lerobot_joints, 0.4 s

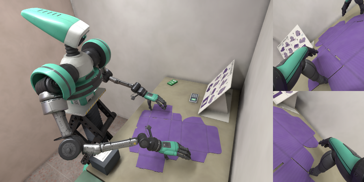R joints 25 29 -38 84 13 -32 27, 597 -153 33, 36 8 -93, 90 25 36, 96, tips 15 -9 123, 21 106 124, 4 106 125, -13 107 122, -28 104 102. L joints -21 28 -10 120 1 -35 22, 418 202 34, 37 -4 -93, -92 16 -37, 96, tips 16 8 123, 21 -106 124, 4 -106 125, -13 -107 122, -28 -104 102. Torso joints 383. Base. Camera 621 -675 792, -31 78 -55, 95 31 -10
{"right_j1.pos": 24.7, "right_j2.pos": 29.2, "right_j3.pos": -37.9, "right_j4.pos": 83.5, "right_j5.pos": 13.3, "right_j6.pos": -32.0, "right_j7.pos": 26.7, "right_grip.pos": 100, "right_thumb_x.pos": 15.5, "right_thumb_y.pos": -8.5, "right_thumb_z.pos": 122.5, "right_index_x.pos": 21.1, "right_index_y.pos": 105.7, "right_index_z.pos": 124.2, "right_middle_x.pos": 4.0, "right_middle_y.pos": 106.3, "right_middle_z.pos": 125.3, "right_ring_x.pos": -12.5, "right_ring_y.pos": 106.7, "right_ring_z.pos": 121.6, "right_little_x.pos": -28.1, "right_little_y.pos": 104.4, "right_little_z.pos": 102.2, "left_j1.pos": -20.8, "left_j2.pos": 28.1, "left_j3.pos": -10.4, "left_j4.pos": 120.1, "left_j5.pos": 1.4, "left_j6.pos": -35.4, "left_j7.pos": 22.0, "left_grip.pos": 100, "left_thumb_x.pos": 15.9, "left_thumb_y.pos": 8.5, "left_thumb_z.pos": 123.2, "left_index_x.pos": 21.1, "left_index_y.pos": -105.7, "left_index_z.pos": 124.2, "left_middle_x.pos": 4.0, "left_middle_y.pos": -106.2, "left_middle_z.pos": 125.3, "left_ring_x.pos": -12.6, "left_ring_y.pos": -106.9, "left_ring_z.pos": 121.6, "left_little_x.pos": -28.2, "left_little_y.pos": -104.4, "left_little_z.pos": 102.2, "t1.pos": 383.3, "forward.pos": 0.0, "left.pos": 0.0, "turn_left.pos": 0.0}

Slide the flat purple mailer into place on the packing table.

{"right_j1.pos": 25.4, "right_j2.pos": 31.3, "right_j3.pos": -38.3, "right_j4.pos": 86.0, "right_j5.pos": 16.1, "right_j6.pos": -33.1, "right_j7.pos": 25.6, "right_grip.pos": 100, "right_thumb_x.pos": 16.6, "right_thumb_y.pos": -7.8, "right_thumb_z.pos": 122.8, "right_index_x.pos": 21.1, "right_index_y.pos": 105.6, "right_index_z.pos": 124.2, "right_middle_x.pos": 3.9, "right_middle_y.pos": 106.3, "right_middle_z.pos": 125.3, "right_ring_x.pos": -12.6, "right_ring_y.pos": 106.7, "right_ring_z.pos": 121.6, "right_little_x.pos": -28.2, "right_little_y.pos": 104.3, "right_little_z.pos": 102.2, "left_j1.pos": -20.6, "left_j2.pos": 29.8, "left_j3.pos": -9.8, "left_j4.pos": 122.0, "left_j5.pos": 3.3, "left_j6.pos": -36.8, "left_j7.pos": 21.9, "left_grip.pos": 100, "left_thumb_x.pos": 17.8, "left_thumb_y.pos": 8.2, "left_thumb_z.pos": 123.1, "left_index_x.pos": 21.1, "left_index_y.pos": -105.7, "left_index_z.pos": 124.2, "left_middle_x.pos": 4.0, "left_middle_y.pos": -106.2, "left_middle_z.pos": 125.3, "left_ring_x.pos": -12.6, "left_ring_y.pos": -106.9, "left_ring_z.pos": 121.5, "left_little_x.pos": -28.2, "left_little_y.pos": -104.4, "left_little_z.pos": 102.2, "t1.pos": 383.2, "forward.pos": 0.1, "left.pos": 0.0, "turn_left.pos": 0.0}
